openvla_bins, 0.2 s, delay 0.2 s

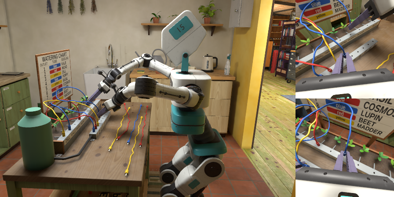R -389 25 1526, -69 72 -3, -29 -25 92, 12. L -286 94 1407, -66 48 58, 54 -24 81, 12. Base. Camera 570, 1 -96 -27

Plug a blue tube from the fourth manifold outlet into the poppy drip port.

128 129 128 128 128 127 0 128 129 128 127 128 129 0 128 128 128
